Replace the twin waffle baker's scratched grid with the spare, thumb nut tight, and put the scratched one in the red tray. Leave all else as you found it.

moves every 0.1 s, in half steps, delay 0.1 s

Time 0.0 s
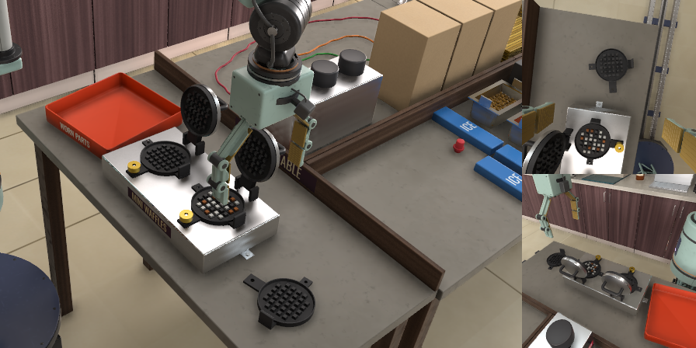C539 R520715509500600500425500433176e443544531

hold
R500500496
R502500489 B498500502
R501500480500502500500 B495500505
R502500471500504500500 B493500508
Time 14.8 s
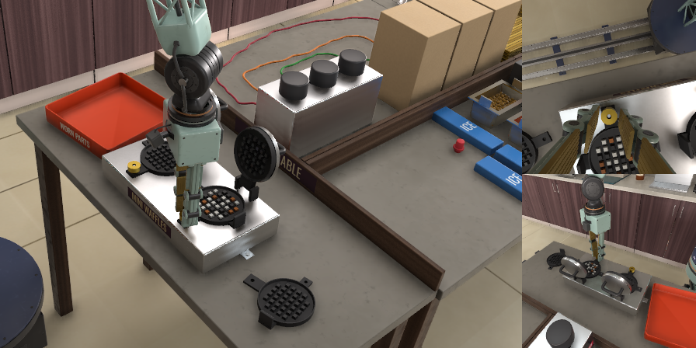C539 R486753527500600500473500596037e442560542

R500500500500538500500
R500500500500512500500
R500500500
hold
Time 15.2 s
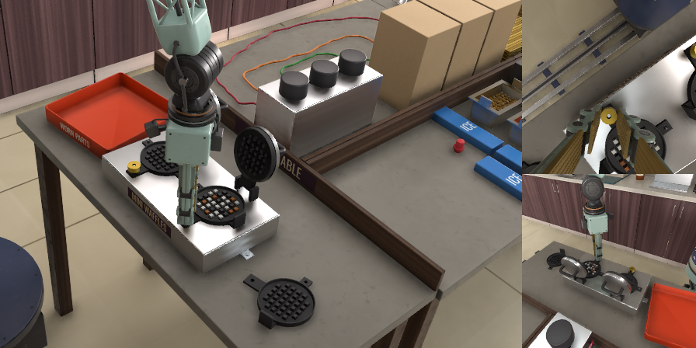C539 R486753527500600500505500600027e442560541

hold
hold
hold
R500500500500466500500
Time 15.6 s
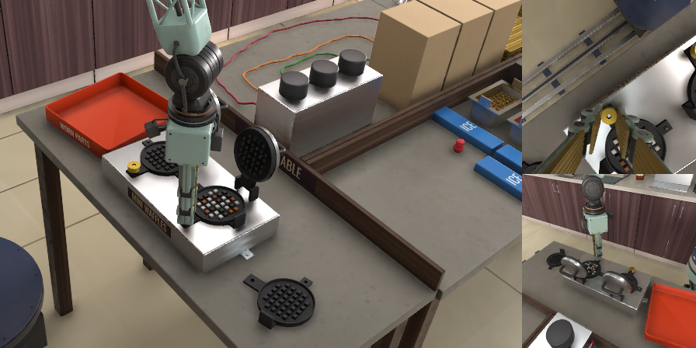C539 R486753527500600500505500600026e442560541

R500500500500432500500
R500500500500420500500
R500500500500420500500
R500500500500420500500
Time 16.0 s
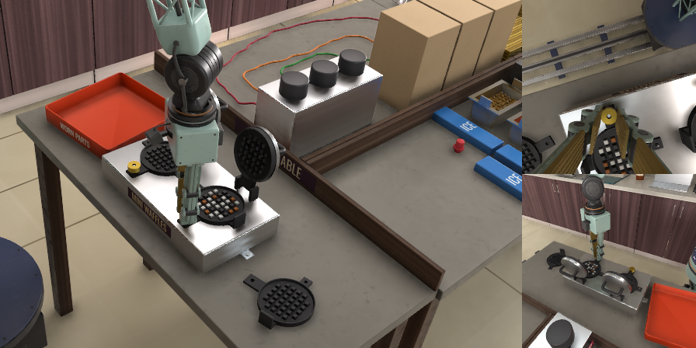C539 R486753527500600500465500594026e442560542

R500500500500420500500
R500500500500420500500
R500500500500420500500
R500500500500420500500
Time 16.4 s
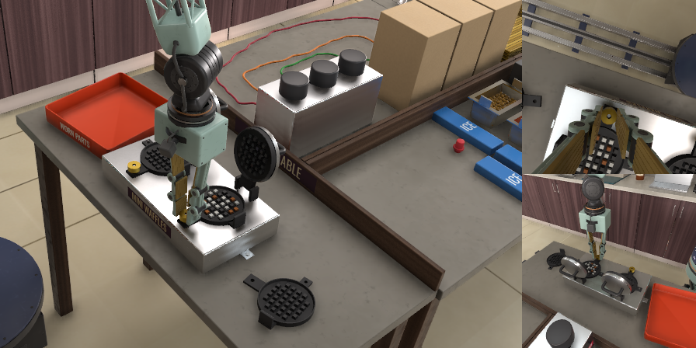C539 R486753527500600500417500556026e442560542

R500500500500420500500
R500500500500420500500
R500500500500420500500
R500500500500420500500
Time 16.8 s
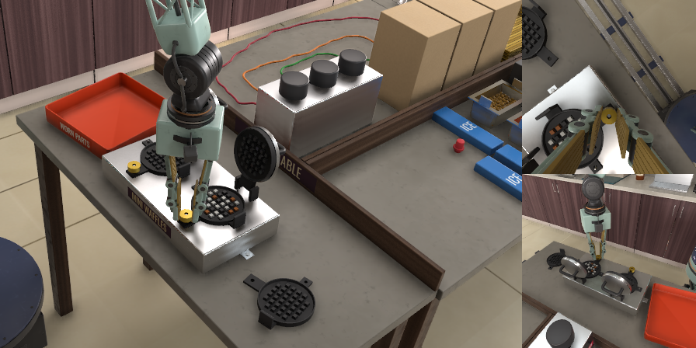C539 R486753527500600500400500498026e442560541

R500500500500420500500
R502500499500420500500
R502500499498420501500
R502500499498420501500
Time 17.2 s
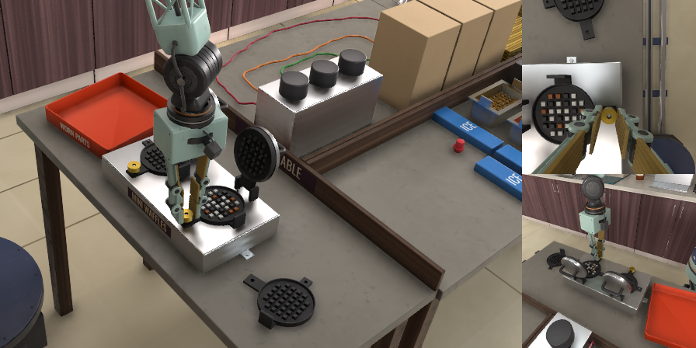C539 R486753527500600500419500441026e442560541

R502500499500420500500
R502500499500420500500
R502500499500420500500
R502500499500422500500
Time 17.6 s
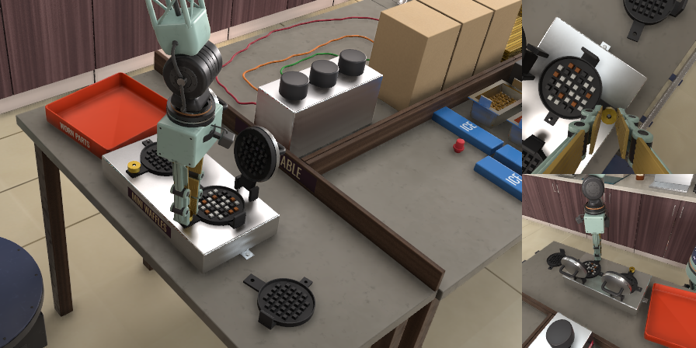C539 R486753527500600500468500405026e442560541

R503500501498420501500
R503500501500420500500
R503500501500420500500
R502500499499420498500
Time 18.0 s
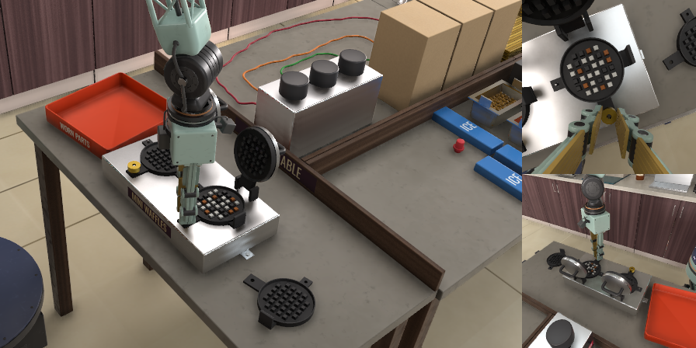C539 R486753527500600500528500404026e442560541

R503500501500420500500
R501500502500420500500
R501500502499420498500
R501500502499420498500
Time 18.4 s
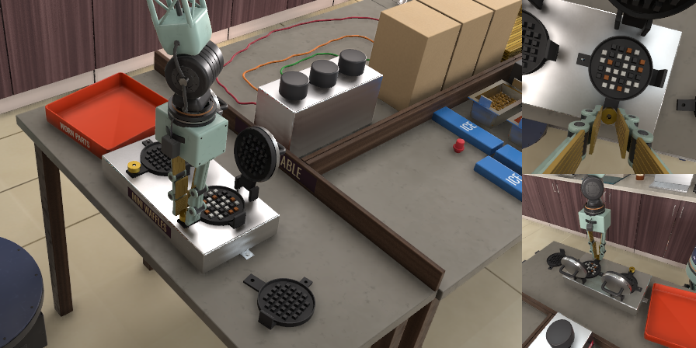C539 R486753527500600500578500438026e442560541

R501500502500420500500
R501500502500420500500
R501500502500420500500
R501500502502420499500
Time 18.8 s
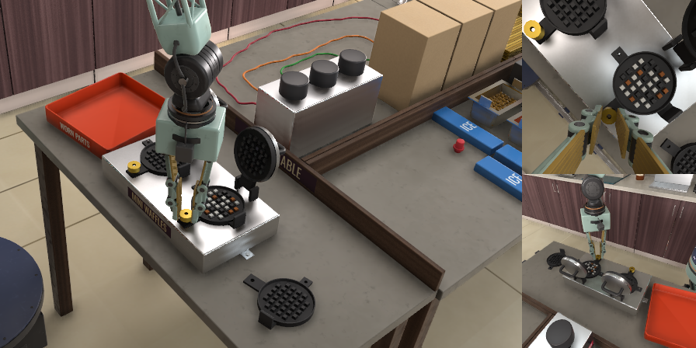C539 R486753527500600500600500494026e442560542

R501500502502420499500
R501500502500420500500
R501500502500420500500
R501500502502420499500
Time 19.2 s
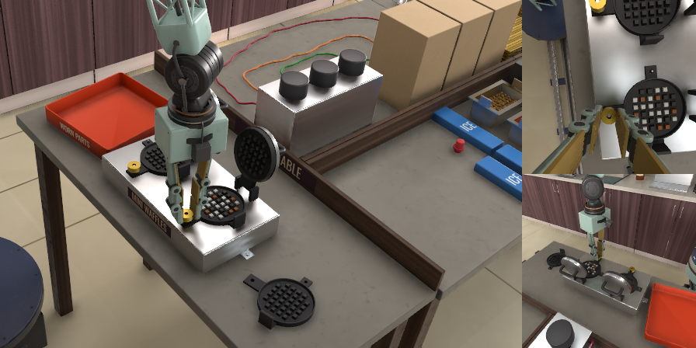C539 R486752527500600500585500553026e442560542

R501500502500430500511
R501500502500460500500
hold
hold
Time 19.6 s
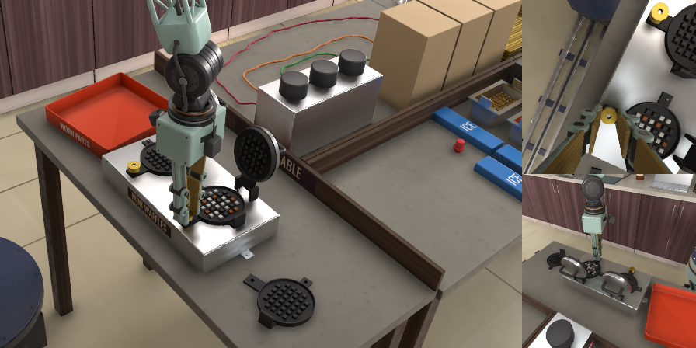C539 R486752527500600500551500586032e442560542

hold
hold
R497500499500534500500
R498500501500568500500
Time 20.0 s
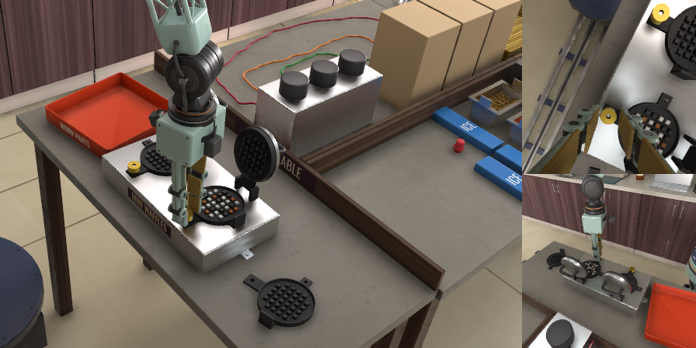C539 R486752527500600500551500586037e442560542

R500500500500580500500
R502500499500582500500
R500500500500580500500
R500500500500580500500
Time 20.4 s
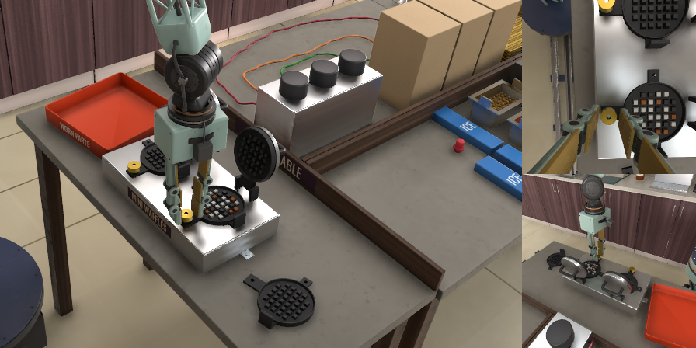C539 R486752527500600500589500546037e442560541

R500500500500580500500
R500500500500580500500
R500500500500580500500
R500500500500580500500
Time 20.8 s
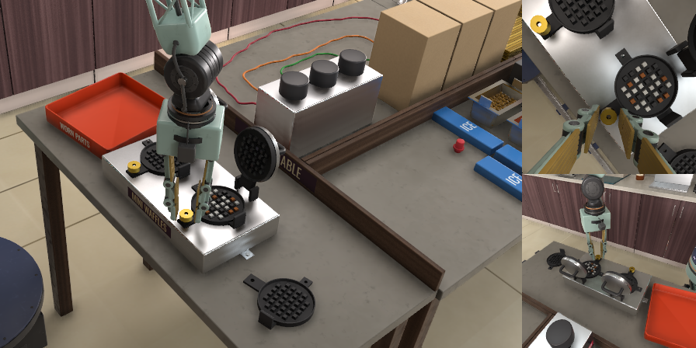C539 R486752527500600500599500486037e442559541

R500500500500580500500
R500500500500580500500
R500500500500580500500
R500500500500580500500
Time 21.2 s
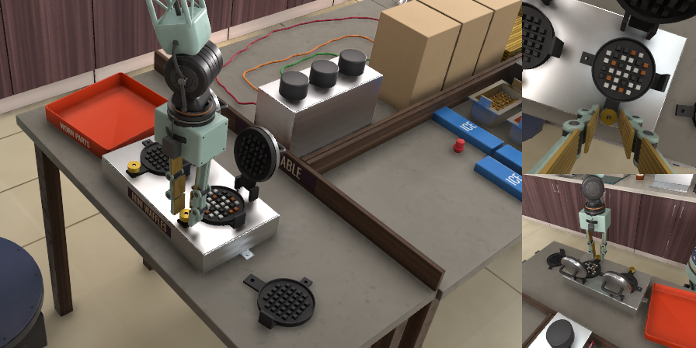C539 R486752527500600500573500431037e442559541

R500500500500580500500
R500500500500578500500
R500500500500580500500
R500500500500580500500
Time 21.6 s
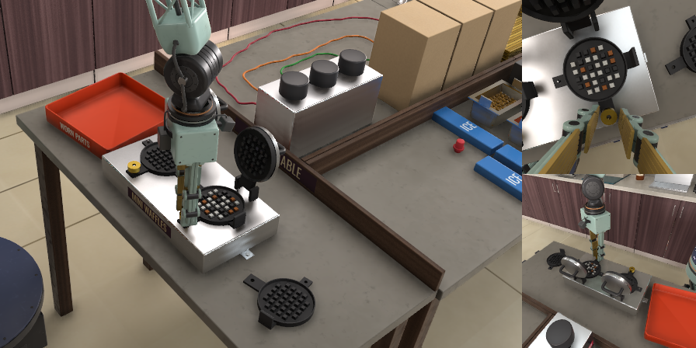C539 R486752527500600500520500402037e442559542

R500500500500580500500
R500500500500580500500
R500500500500580500500
R500500500500580500500
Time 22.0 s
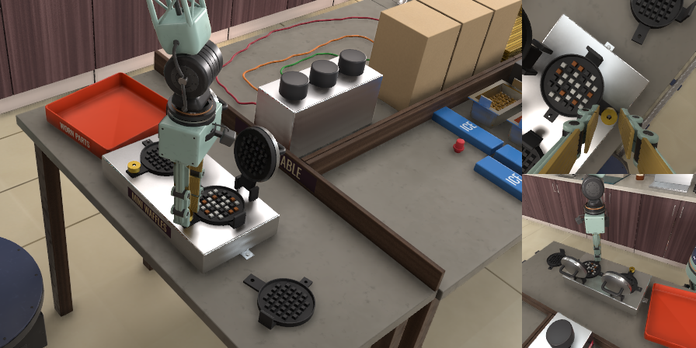C539 R486752527500600500460500408037e442559542

R500500500500578500500
R500500500500578500500
R500500500500580500500
R500500500500580500500
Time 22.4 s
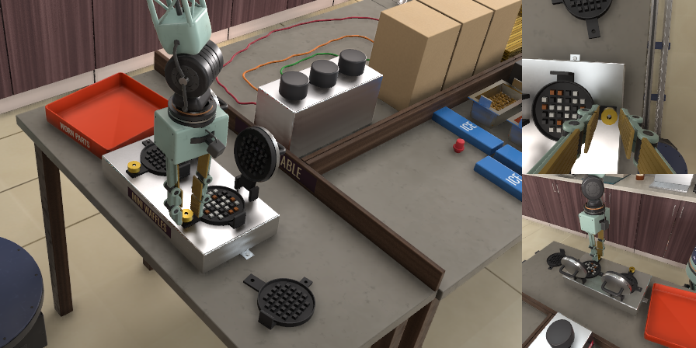C539 R486752527500600500415500447037e442560542

R500500500500580500500
R500500500500580500500
R500500500500580500500
R500500500500580500500
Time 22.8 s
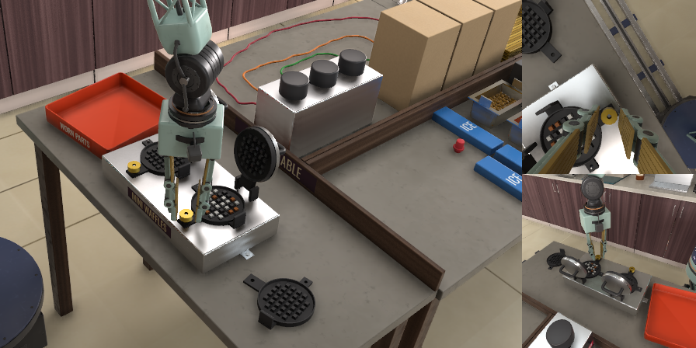C539 R486752527500600500400500507037e442560542

R500500500500580500500
R500500500500580500500
R500500500500580500500
R500500500499580498500
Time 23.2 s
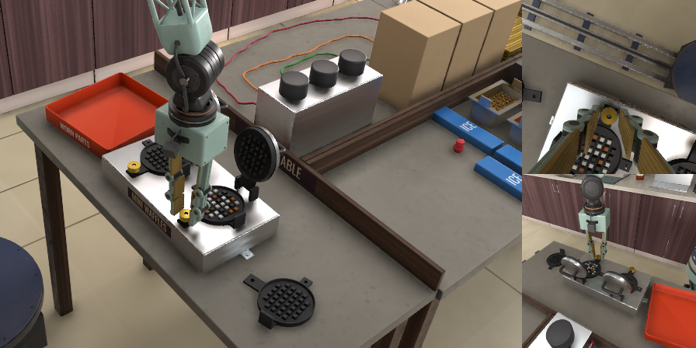C539 R486752527499600500422499563037e442560542

R500500500499580498500
R500500500500580500500
R500500500500580500500
R500500500500568500463
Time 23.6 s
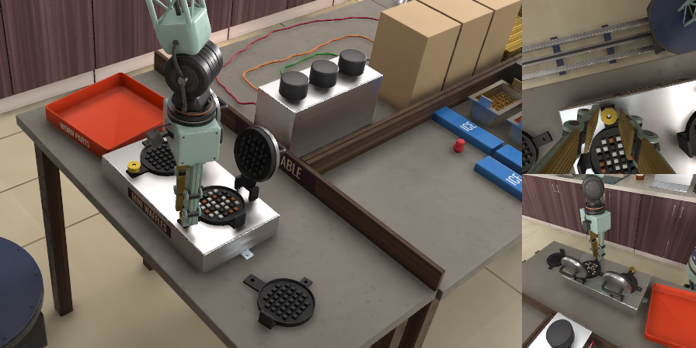C539 R486752527500600500473500596037e442560542

R500500500500538500500
R500500500
hold
hold
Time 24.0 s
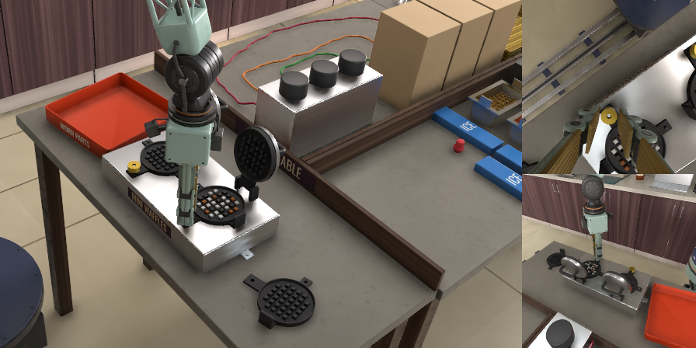C539 R486753527500600500505500600029e442560542

hold
hold
R500500500500466500500
R500500500500432500500
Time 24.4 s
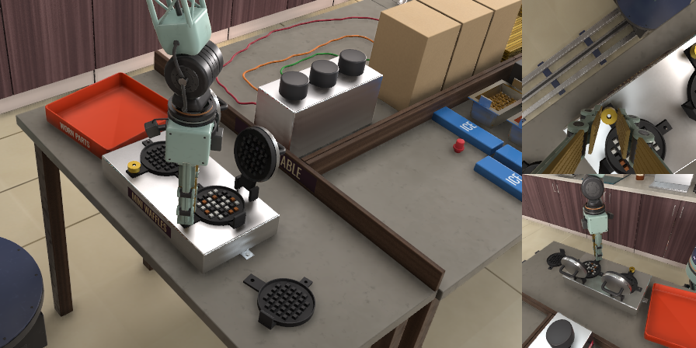C539 R486753527500600500505500600027e442560542

R500498500500420500500
R500498500500420500500
R500498500500420500500
R500498500500420500500
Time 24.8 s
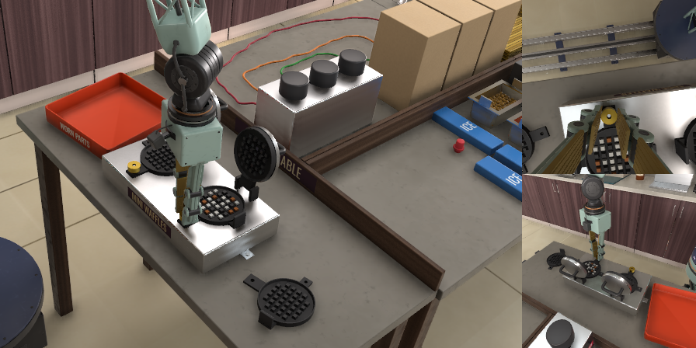C539 R486753527500600500451500587027e442560542

R500500500500420500500
R500500500500420500500
R500500500500420500500
R500500500500420500500
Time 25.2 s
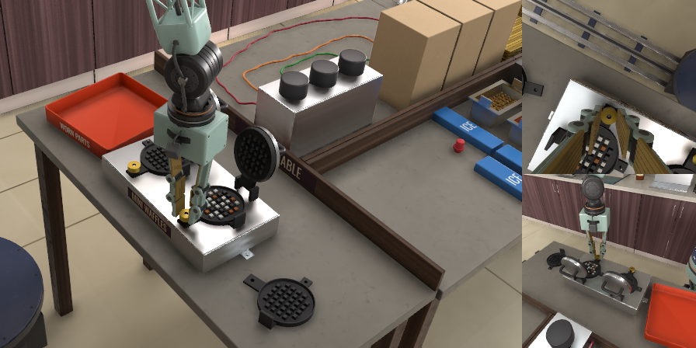C539 R486752527500600500410500543027e442559542

R500500500500420500500
R500500500500420500500
R500500500500420500500
R500500500500420500500
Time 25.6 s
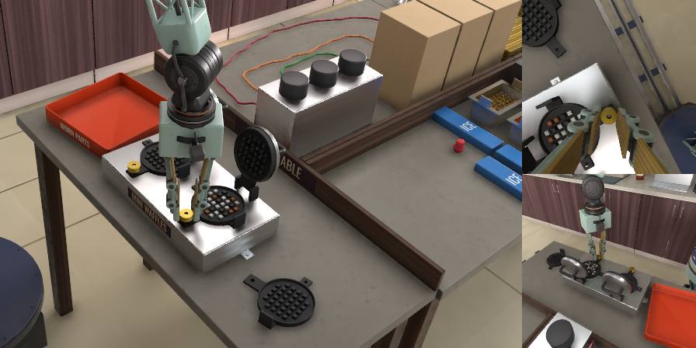C539 R486752527500600500401500483027e442559542

R500500500500420500500
R502500499500422500500
R502498499500422500500
R502498499500420500500
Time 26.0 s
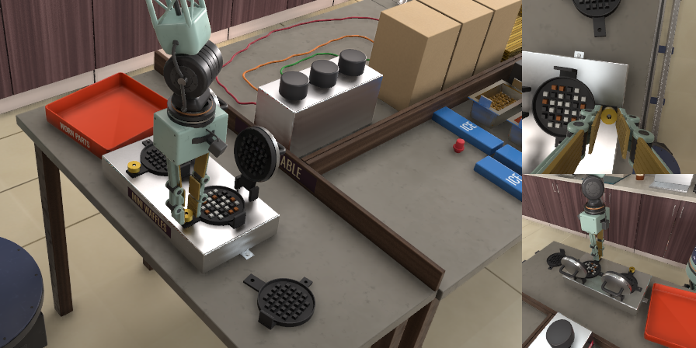C539 R486752527500600500429500429027e442559541

R502498499500420500500
R502498499500420500500
R502498499500420500500
R503498501499420498500
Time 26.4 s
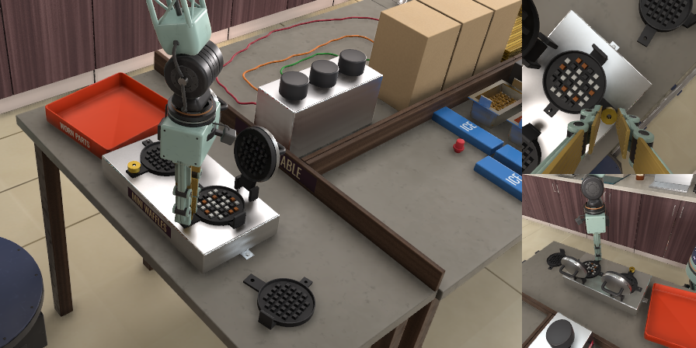C539 R486752527500600500483500402027e442559541

R503500501499420498500
R503500501500420500500
R503500501500420500500
R501500502499420498500
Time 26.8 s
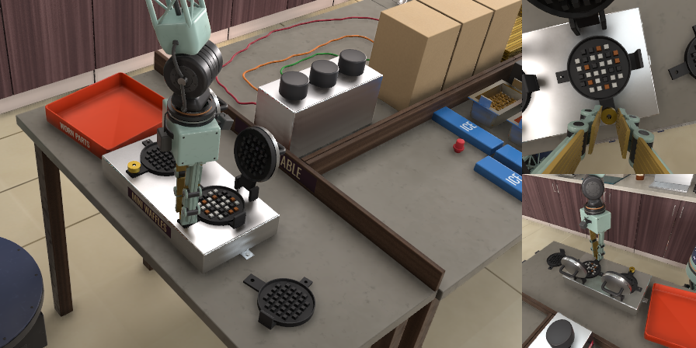C539 R486752527500600500543500410027e442559541

R501500502500420500500
R501500502500420500500
R501500502500420500500
R501498502502420499500
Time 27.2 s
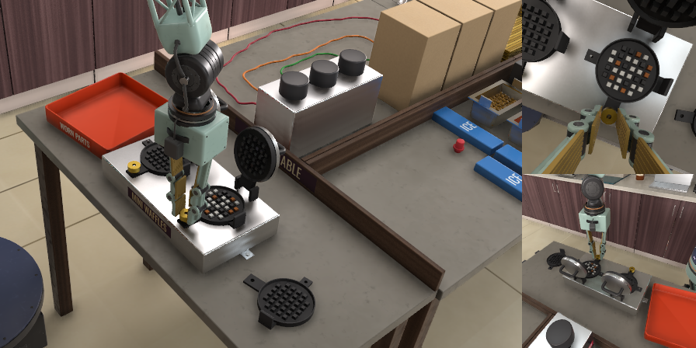C539 R486752527500600499587500450027e442559542

R501498502502420499500
R501498502502420499500
R501498502500420500500
R501498502500420500500
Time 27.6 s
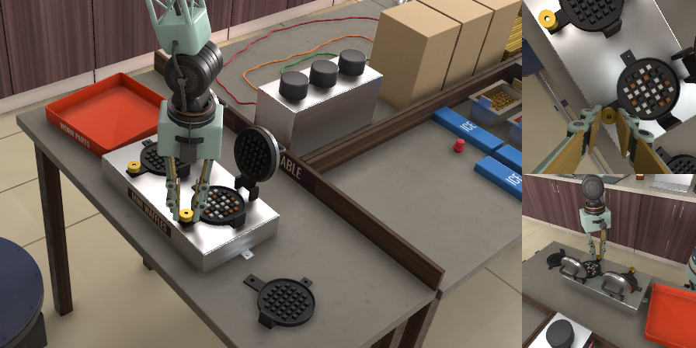C539 R486752527500600500600500510027e442559541

R501498502500420500500
R501498502502420499500
R501498502500420500500
R501498502500430500510
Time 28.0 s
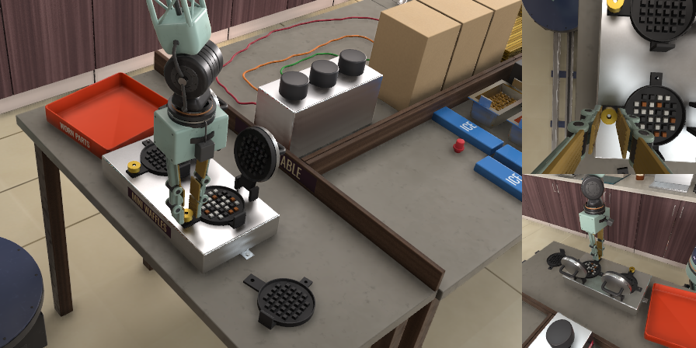C539 R486752527500600500576500565027e442559541

R501498502500460500509
hold
hold
hold
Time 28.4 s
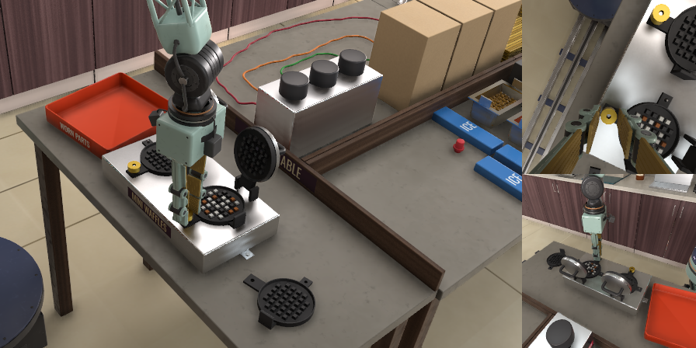C539 R486752527500600500551500586037e442559542

hold
hold
hold
R500502500500534500500
R500502500500568500500
